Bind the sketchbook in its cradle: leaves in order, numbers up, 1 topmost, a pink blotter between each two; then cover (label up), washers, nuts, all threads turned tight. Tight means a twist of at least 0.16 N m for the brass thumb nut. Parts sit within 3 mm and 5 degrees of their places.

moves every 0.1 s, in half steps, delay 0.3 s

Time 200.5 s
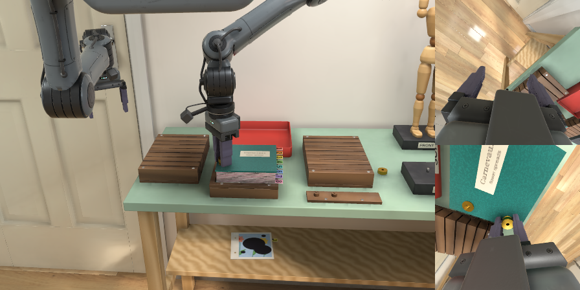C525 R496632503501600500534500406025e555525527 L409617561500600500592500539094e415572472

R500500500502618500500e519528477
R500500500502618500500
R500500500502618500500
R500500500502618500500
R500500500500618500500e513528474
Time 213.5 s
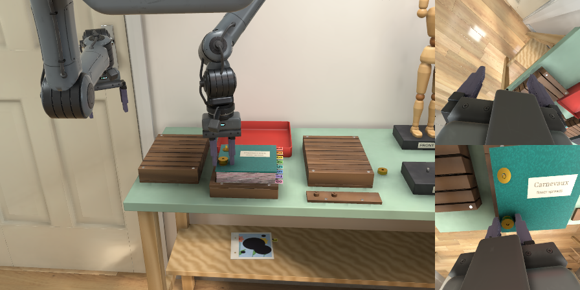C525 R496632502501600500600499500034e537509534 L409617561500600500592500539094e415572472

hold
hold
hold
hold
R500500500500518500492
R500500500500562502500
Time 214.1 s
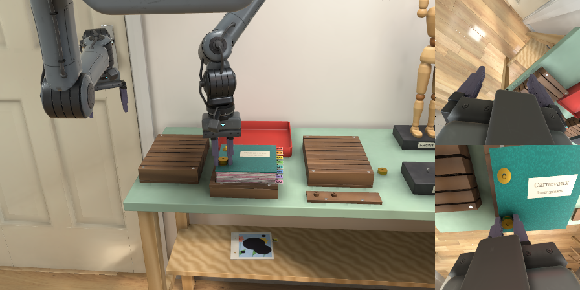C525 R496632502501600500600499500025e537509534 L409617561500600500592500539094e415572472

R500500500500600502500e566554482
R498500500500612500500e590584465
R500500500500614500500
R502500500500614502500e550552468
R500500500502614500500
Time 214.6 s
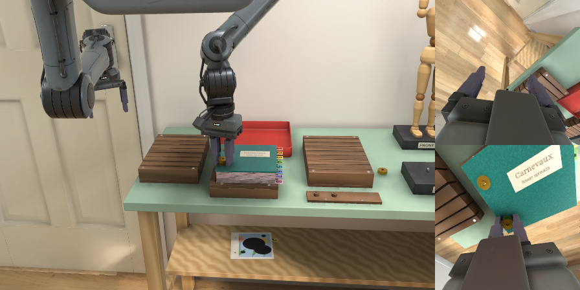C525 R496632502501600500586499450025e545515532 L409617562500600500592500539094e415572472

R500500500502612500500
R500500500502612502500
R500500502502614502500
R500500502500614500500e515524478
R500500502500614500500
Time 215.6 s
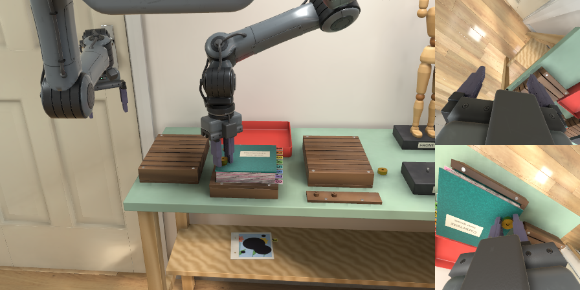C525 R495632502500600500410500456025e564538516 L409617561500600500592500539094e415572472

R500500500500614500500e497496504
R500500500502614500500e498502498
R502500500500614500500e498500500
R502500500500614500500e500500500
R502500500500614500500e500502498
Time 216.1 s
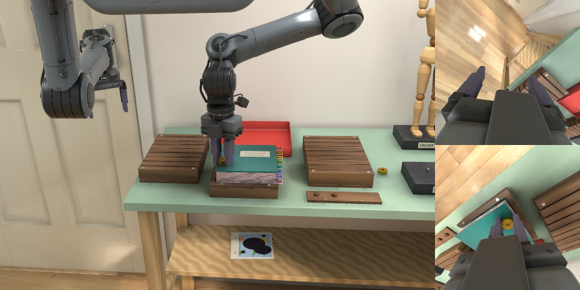C525 R495632502500600500419500559025e566542513 L409617561500600500592500539094e415572472

R502500500500596500500
R502500500500552500500
hold
hold
R500500500500538500500e494488513
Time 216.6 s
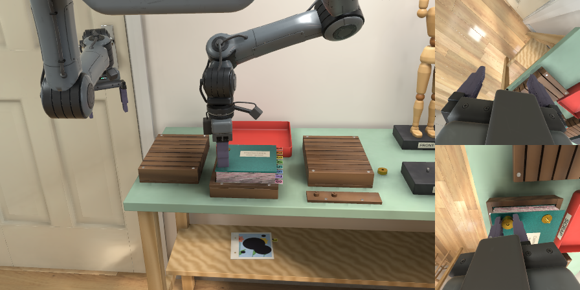C525 R495632502500600500502500600025e566543512 L409617561500600500592500539094e415572472

R500500500500578500500e495492509
R500500500500588500500e499496504
R502500500502586500500e500500500
R502500500502584500500e497496504
R502500500500580500500
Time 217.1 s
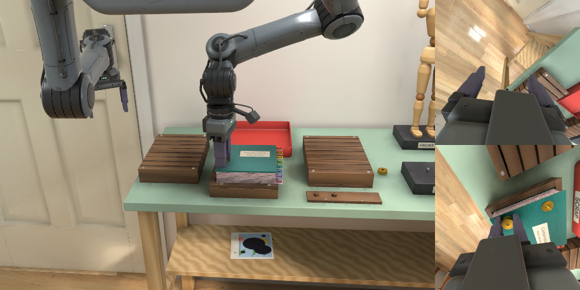C525 R495632502500600500540500591025e566542512 L409617561500600500592500539094e415572472

R500500500500572500500
R500500500500566500500e502514486
R500500500500562500500
R500500500500556500500
R500500500500552500500
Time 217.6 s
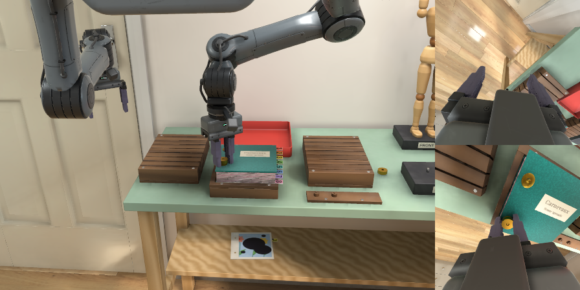C525 R496632502500600500592500540025e566543511 L409617561500600500592500539094e415572472

R500500500500548500500
R498500502500542500500e506542449
R500502502500536500504e505564415
R502504500502522500500
R502504500502506500504e503514477
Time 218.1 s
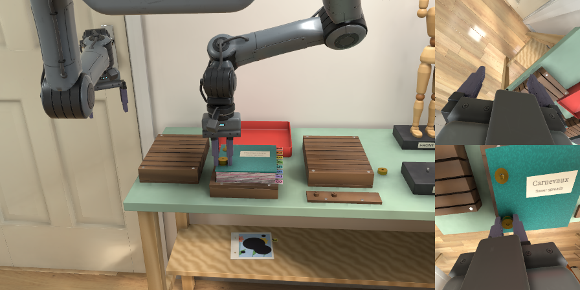C525 R495632503500600500600500492024e567547507 L409617561500600500592500539094e415572472

hold
hold
hold
hold
hold
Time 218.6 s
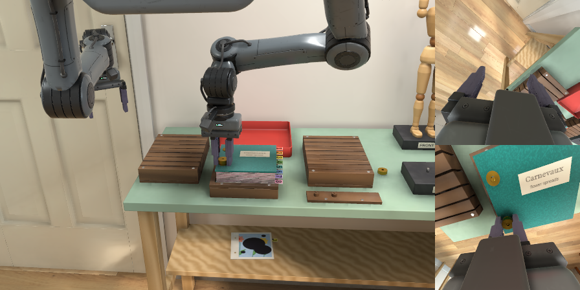C525 R495632503500600500598500478023e568556495 L409617561500600500592500539094e415572472

R500500500500500500500
hold
hold
hold
R500500500500500500511
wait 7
R500500500500484500500e500488516
R500500498500444500500e499456561
R500500500500410498500e493430592
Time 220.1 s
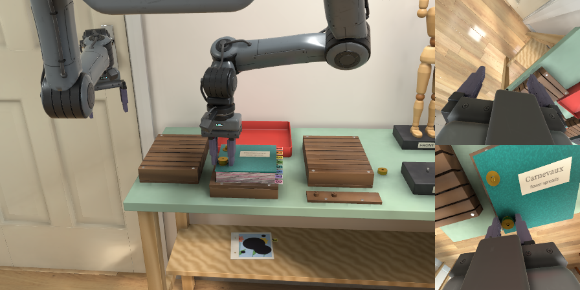C525 R495632503500600500598500478034e567556496 L409617561500600500592500539094e415572472

R502500502498398498500e489438574
R502500500498414500500
R502500498498454500500
R502500498500486500500
hold
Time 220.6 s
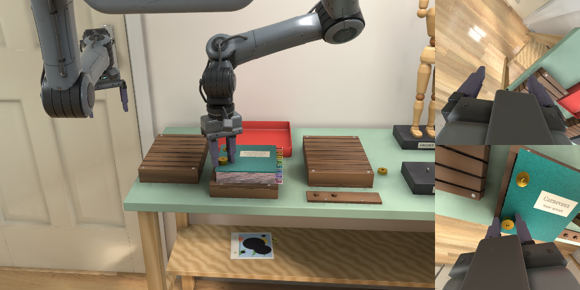C525 R496632503501600500590499543034e566544510 L409617562500600500592500539094e415572472

hold
R500500500500500500485
hold
hold
hold
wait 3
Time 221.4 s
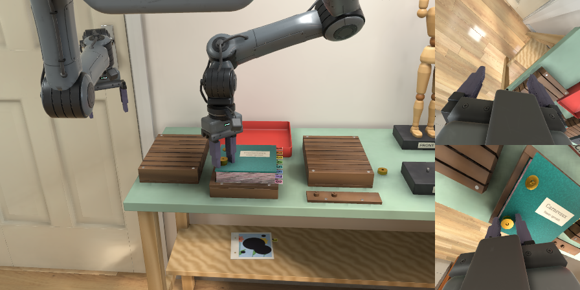C525 R496632502500600500584499554034e566543511 L409617561500600500592500539094e415572472

hold
R500500502500508500494
R500500502500526500500
R500500502500540500500
R500500502500542500500e501508494
R500500500500534500500
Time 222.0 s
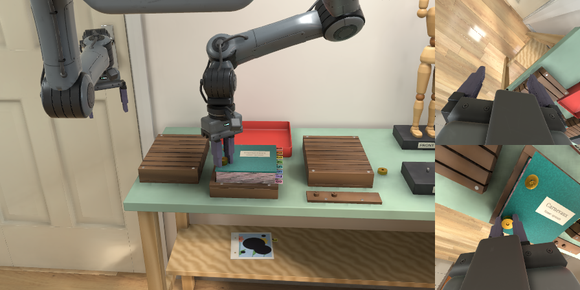C525 R496632502500600500586500550023e566543511 L409617561500600500592500539094e415572472

R500500500500518500500
hold
hold
R500500500500518500500
R500500500500532500500
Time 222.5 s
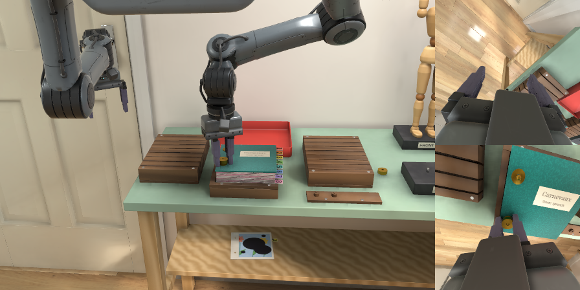C525 R496632502500600500596500526024e566545510 L409617561500600500592500539094e415572472

R502500500500524500500
R500500500500508500504
hold
hold
hold
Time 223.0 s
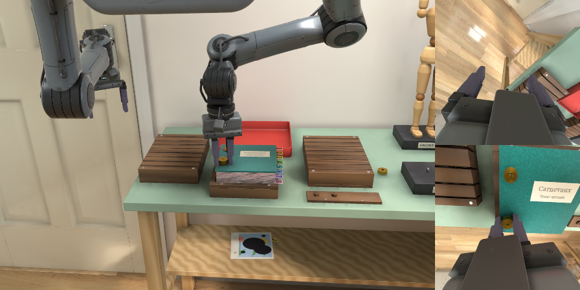C525 R496632502500600500599500512024e567546508 L409617561500600500592500539094e415572472

hold
hold
R500500502500502500510
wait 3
R500496498500494500500
R500488500500482500500e496484517
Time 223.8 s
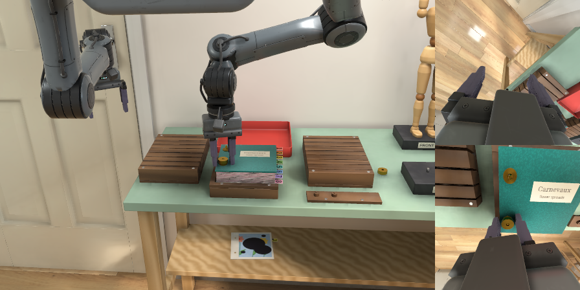C525 R496632503500600500599500511034e567546508 L409617561500600500592500539094e415572472

R502478502500464500500e493462537
R508468501500442500500e491438558
R529466502500426500500e508434549
R555474505500418498500e541444525
R583486506498420498500e571450501
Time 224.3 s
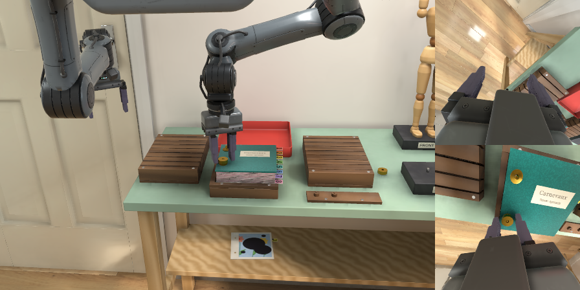C525 R496629503500600500595500531034e566542512 L409617561500600500592500539094e415572472

R602496509498422500500e598456476
R612502512500422500500e610458458
R616504512500424500500e605450453
R616506512500424500500e597442450
R617506514500424500500
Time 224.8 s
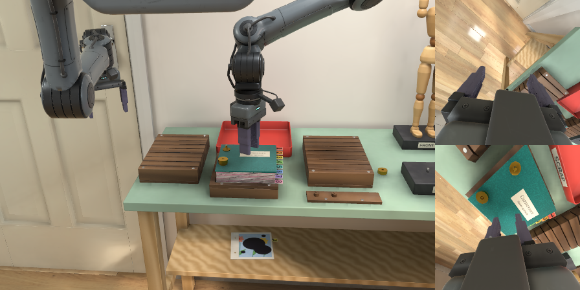C525 R516624505501600500548500588034e580527517 L409617562500600500592500539094e415572472

R616508512500424500500
R616508512500424500500
R616508512500424498500e564470417
R617510514500424498500e555482410
R616512510498426500500e544482418
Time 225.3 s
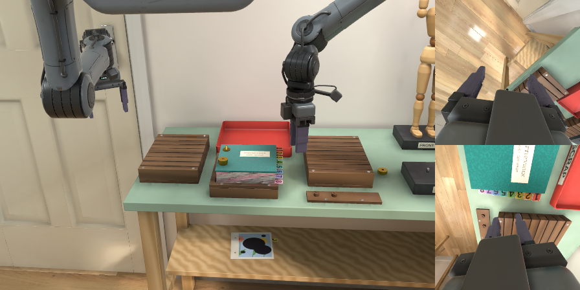C525 R548626508500600500479500598034e606512501 L409617561500600500592500539094e415572472

R616512512500426500500
R617512514500426500500
R617512514500426500500e518486453
R606516513500432500500
R592524509500442500500
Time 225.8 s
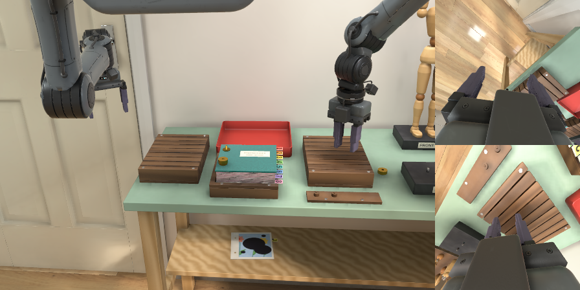C525 R580629511501600500421500561034e620505480 L409617561500600500592500539094e415572472

R564536508500458500500
R535548506500476500500e490528513
R512550502500490498500
R504544498502496498500
R500530500
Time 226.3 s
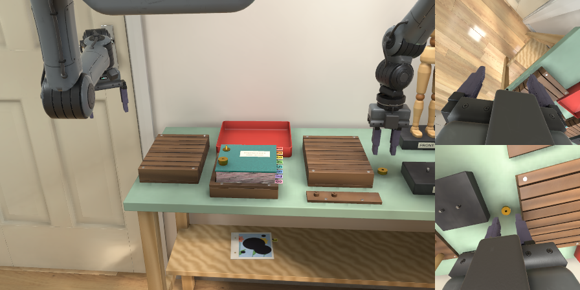C525 R604636514500600500401500514034e622504475 L409617561500600500592500539094e415572472

R500516500500500500500
R500506500
R500502502
hold
hold
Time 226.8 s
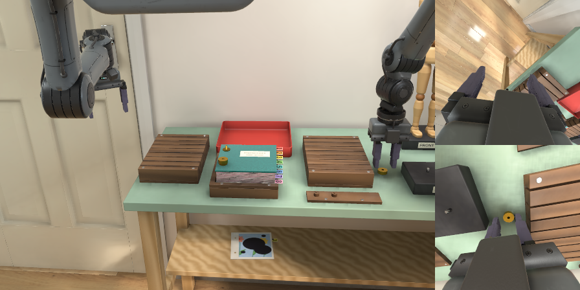C525 R605645514501600500401501511034e619510478 L409617561500600500592500539094e415572472

R498506500
R500512502
R500518502
R500522502
R500518502
R500508502500500500484
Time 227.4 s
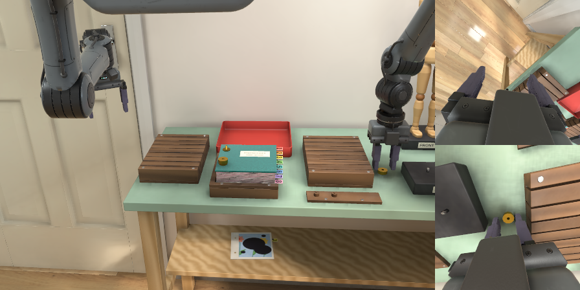C525 R605647514501600500401501511034e618512479 L409617561500600500592500539094e415572472

R500502500
hold
hold
hold
hold
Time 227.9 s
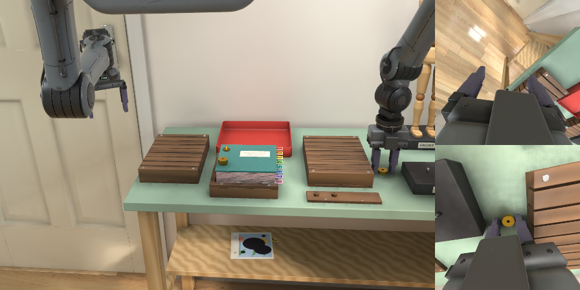C525 R605650515500600500401500511034e617514481 L409617561500600500592500539094e415572472

hold
R500490500500500500492
R500478500500498498500
R498460498499484494500
R494444497497466488500
R488434498495440478500
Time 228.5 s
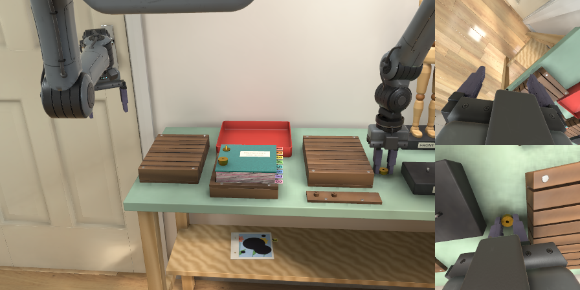C525 R605649515500600500401500511025e617514480 L409617561500600500592500539094e415572472

R482432498493420473500e509472495
R470436500492410471500
R456446501491406475500
R432460506490410483500e492504519
R409472511491416493500
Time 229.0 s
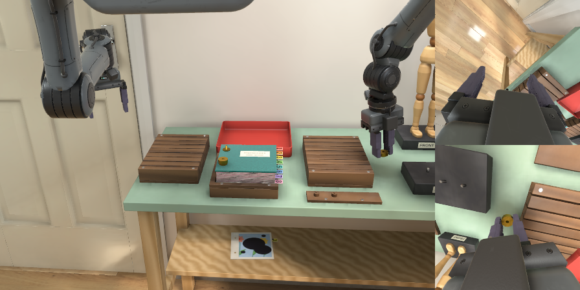C525 R603634514516599501406515468025e621506478 L409617561500600500592500539094e415572472

R392484509488420499500
R384488510486422504500
R381490513487422506500
R381490513487422506500
R380490511486424504500
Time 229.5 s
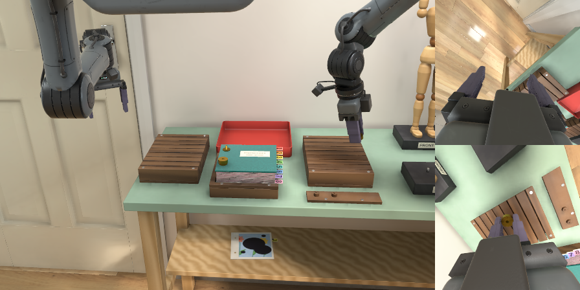C525 R582624516524597511463519409025e618506485 L409617561500600500592500539094e415572472

R380490511486424504500e432510585
R380490511486424504500e422506586
R382490511488426503500
R380492509488428503500
R380492509490428503500
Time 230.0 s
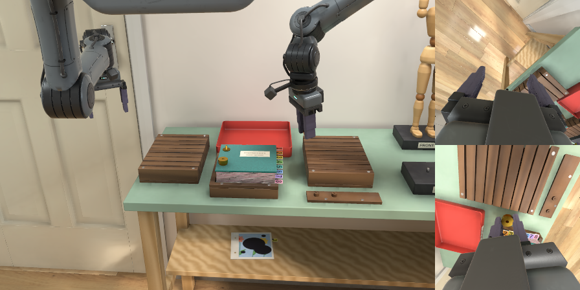C525 R549621519511599511535506407025e604510505 L409617561500600500592500539094e415572472

R380492511490426501500
R384492510490428501500
R400496508490440503500e402488542
R420500504492452503500e393448546
R454506502496470500500e408438538
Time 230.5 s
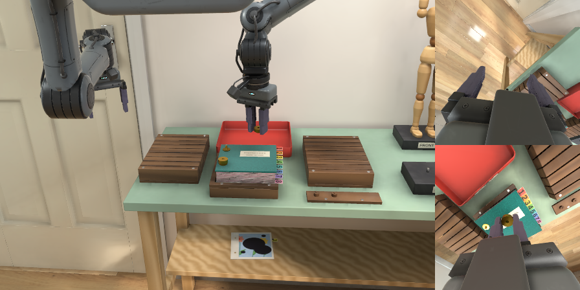C525 R516619522503600505588500452025e578512525 L409617561500600500592500539094e415572472

R480508504498486500500e444460519
R496508500e479484507
R502506500
hold
hold
